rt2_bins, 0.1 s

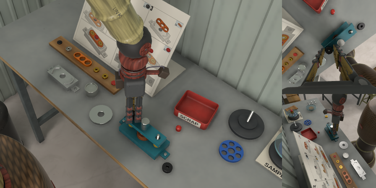R 490 75 90, 1 0 -100, -42 -91 0, 34. Camera 176 -401 867, 37 52 -77, 84 -54 4

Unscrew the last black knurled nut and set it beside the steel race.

0 128 128 128 130 129 81 189
